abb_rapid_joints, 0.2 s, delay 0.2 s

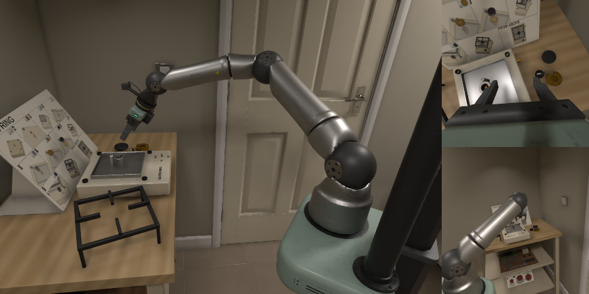R joints 34 61 62 75 122 -42 8, 777 21 152, 50 20 -84, 38 -93 0, 76. Torso joints 550. Base. Camera 25 686 582, 43 -78 -45, -87 -50 4
MoveAbsJ [34.4,60.6,62.5,74.9,122.3,-42.5,8.3], vmax, fine, tool0;
g_MoveTo 76.2;
Set_torso [549.9];
Set_base [0.0,0.0,0.0];

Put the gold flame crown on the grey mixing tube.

MoveAbsJ [40.3,74.0,71.9,62.8,125.7,-45.9,-21.2], vmax, fine, tool0;
